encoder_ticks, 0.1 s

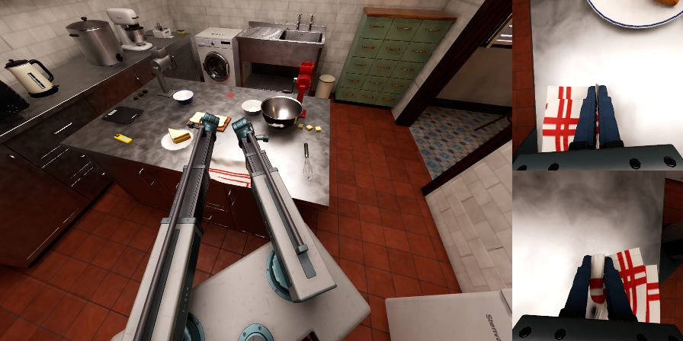R joints 12 72 74 -20 -109 -63, 493 -340 25, -39 -24 -89, -71 69 12, 17. L joints -29 162 163 -28 -88 -108, 747 -87 26, 26 39 -88, 69 -71 -11, 3. Torso joints 648. Camera 28 -38 693, 54 -31 -78, -49 -87 0
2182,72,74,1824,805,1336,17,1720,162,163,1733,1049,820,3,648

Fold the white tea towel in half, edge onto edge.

2200,85,86,1817,814,1318,0,1713,176,177,1733,1046,827,0,648
